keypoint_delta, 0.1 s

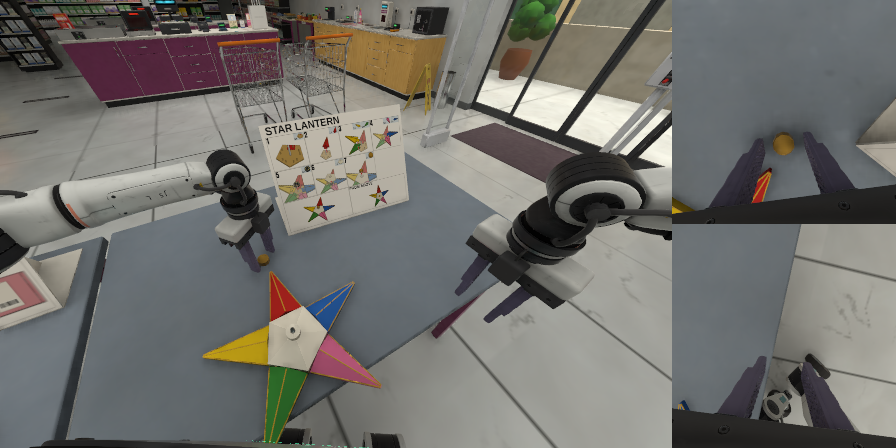R 263 401 188, 0 100 0, 54 0 -84, 50. L -191 479 345, 0 100 0, 36 0 93, 55. Base. Camera 498, 0 72 70, 100 0 0

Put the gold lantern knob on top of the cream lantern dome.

R500500500 L500503499485501464514501539 B500500500
